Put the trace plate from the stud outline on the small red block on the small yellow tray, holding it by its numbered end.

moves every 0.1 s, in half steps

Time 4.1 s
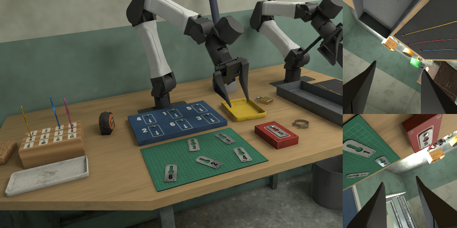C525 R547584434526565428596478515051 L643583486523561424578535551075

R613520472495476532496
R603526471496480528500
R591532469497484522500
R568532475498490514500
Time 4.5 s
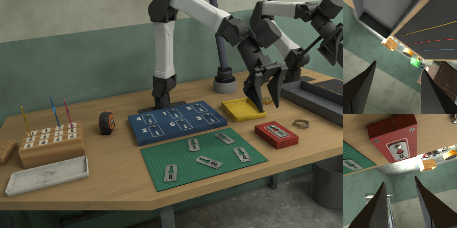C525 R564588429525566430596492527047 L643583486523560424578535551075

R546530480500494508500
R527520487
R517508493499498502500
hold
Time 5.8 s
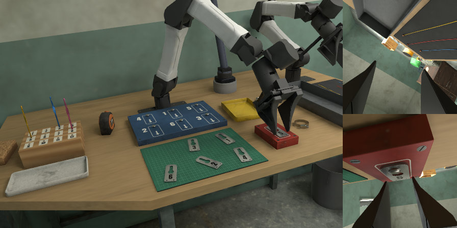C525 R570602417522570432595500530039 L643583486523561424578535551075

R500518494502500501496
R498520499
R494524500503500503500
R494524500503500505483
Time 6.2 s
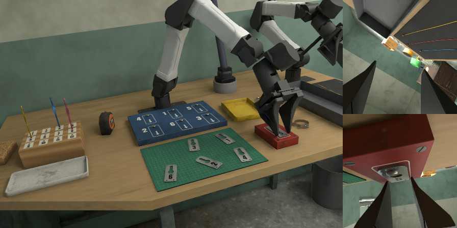C525 R570603417522569431595499530036 L643583486523560424578535551075

hold
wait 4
R497508510501500502500
R501492517500498500500
R496490520500500500500
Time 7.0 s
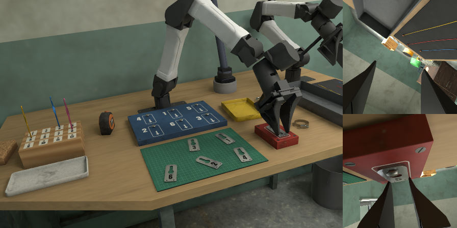C525 R570603417523569431595499531029 L643583486523561424578535551075

R493490523
R492488525
R493488523
R495488515
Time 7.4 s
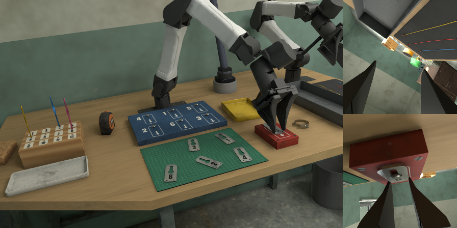C525 R569602422523570432595500531029 L643583486523561424578535551075

R498486508497500497500
R499484504
R501482504495502496500
R505480504
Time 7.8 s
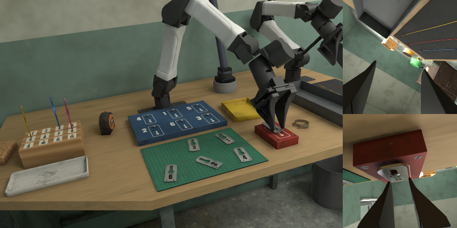C525 R569601422523569432595499531029 L643583486523561424578535551075

R506478502495500494500
hold
hold
R504486501497500497500
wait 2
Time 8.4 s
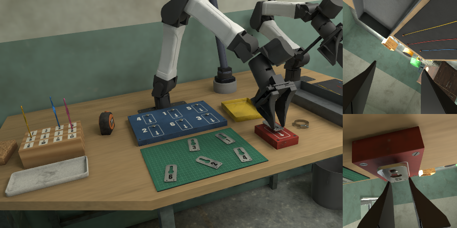C525 R569600423523568431595499531029 L643583486523560424578535551075

R506472502
R504460507
R496454528
R486458552499496498500
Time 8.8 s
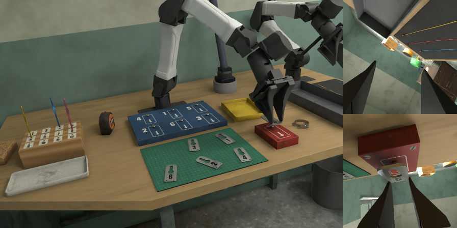C525 R568596426524569431595499531029 L643583486523561424578535551075

R482464580499488498500
R477474597500480500500
R476488608500474500500
R476498608500472500500
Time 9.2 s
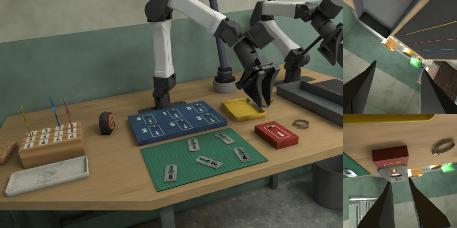C525 R565592445534568435589498545029 L643583486523560424578535551075

R476508608500472500500
R477514604498472499500
R481524590498478499500
R486530573499484498500
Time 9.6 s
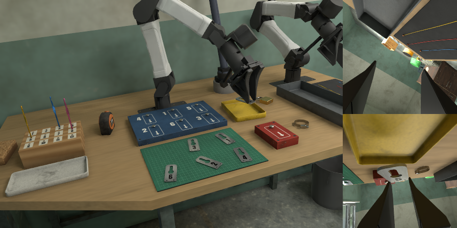C525 R560596465543569442581499559029 L643583486523560424578535551075

R491534551500492500500
R493534531499496502500
R498522514
hold
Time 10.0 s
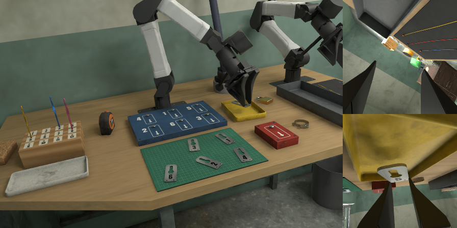C525 R559601471544570444578500562029 L643583486523560424578535551075

hold
hold
R496516501499502502500
R493526502
R494528500
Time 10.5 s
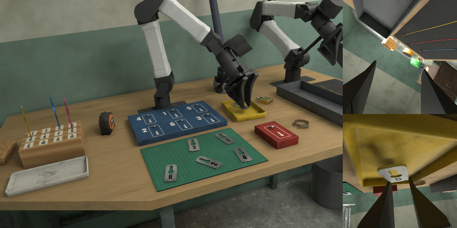C525 R558605471543571444579500562029 L643583486523561424578535551075

R498524499
R502518501
R500516500
R501514498
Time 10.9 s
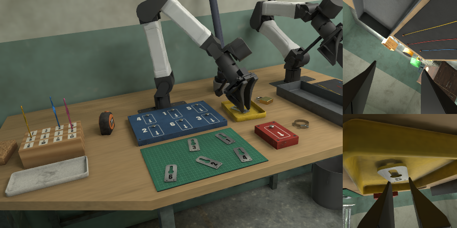C525 R558608471544570444579500562029 L643583486523561424578535551075

R501512498
R500512500499500502500
R496514499
R496516501
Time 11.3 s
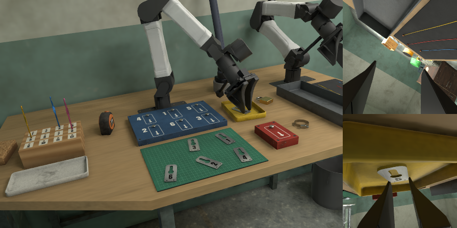C525 R559608471544570444579499561029 L643583486523561424578535551075

hold
hold
R500500500500500500500
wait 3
R500500500500500500513
hold
hold
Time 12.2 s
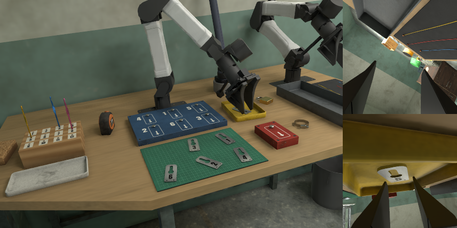C525 R559608471545569444579499561042 L643583486523560424578535551075

hold
R499500502500500500508
R499494502499500502500
R499482502500500500525
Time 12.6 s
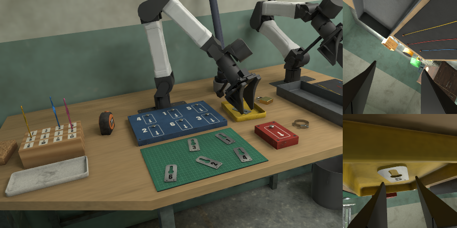C525 R559608471545570444579499561050 L643583486523560424578535551075

R498462506499500498500
R497440510497500495500
R495424515494500494500
R490418518494500494500
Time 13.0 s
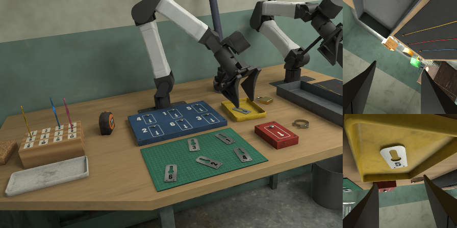C525 R557599472545568443579500562075 L643583486523561424578535551075

R485420521494500494500
R484428518495502494500
R484442518495502494500
R490454514
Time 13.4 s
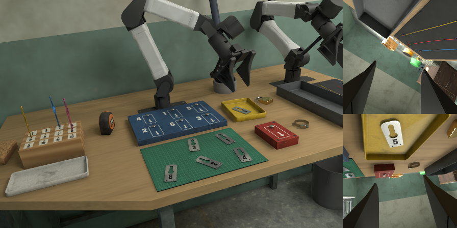C525 R554587476547565441579499562075 L643583486523560424578535551075

R495470509
R499480504499500498500
hold
hold
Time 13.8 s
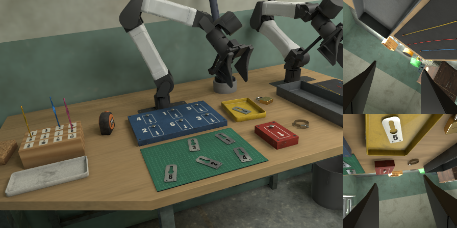C525 R553584477547565440579499562075 L643583486523560424578535551075

hold
hold
hold
hold
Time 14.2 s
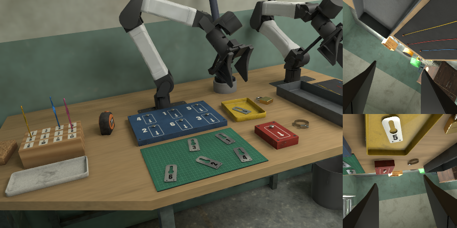C525 R553584477547565440579499562075 L643583486523560424578535551075

hold
hold
hold
hold
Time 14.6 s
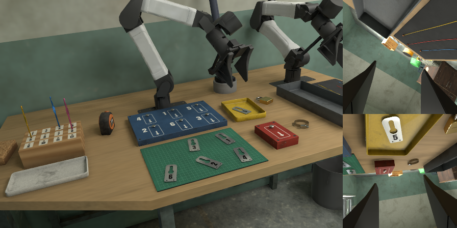C525 R553584477547565440579499562075 L643583486523560424578535551075

done
